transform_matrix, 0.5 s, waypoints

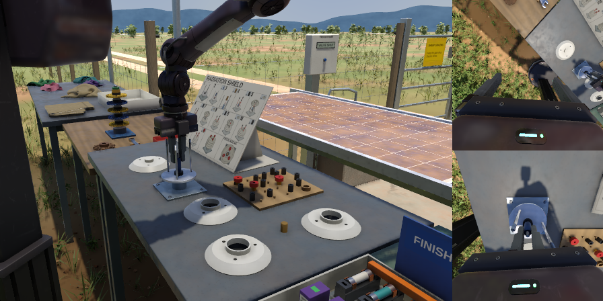R 353 -136 97, 0 0 -100, 82 -58 0, 15. L 462 318 443, 0 0 -100, 0 -100 0, 110. Base. Camera -511 -593 440, 89 32 -32, 34 -94 0
right matrix: 0.577 0.817 -0.002 0.353 0.817 -0.577 -0.004 -0.136 -0.004 0.000 -1.000 0.097; gripper: 0.015
left matrix: 1.000 0.000 -0.002 0.462 0.000 -1.000 -0.001 0.318 -0.002 0.001 -1.000 0.443; gripper: 0.110
base: 0.000 0.000 0.000

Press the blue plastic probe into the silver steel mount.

right matrix: 0.577 0.817 -0.002 0.353 0.817 -0.577 -0.003 -0.137 -0.004 0.000 -1.000 0.090; gripper: 0.000
left matrix: 1.000 0.000 -0.001 0.462 0.000 -1.000 -0.001 0.318 -0.001 0.001 -1.000 0.443
